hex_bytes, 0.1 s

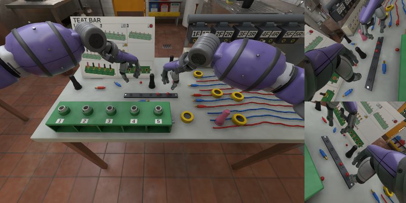R 78 360 405, 0 100 -1, -52 1 85, 31, tips 15 24 124, 24 70 125, 6 70 125, -10 41 66. L -94 340 428, 0 100 -1, -72 -1 -70, 32, tips 15 -23 124, 24 -71 125, 7 -70 125, -10 -40 66. Base. Head 0 50. Camera 1244, 0 77 64, 100 0 0

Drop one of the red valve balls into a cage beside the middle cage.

7FA803812800801812AD880080080080080080080080080080080080079E7068677FE80379BA9B800800800800800800800800800800800800800800800800800
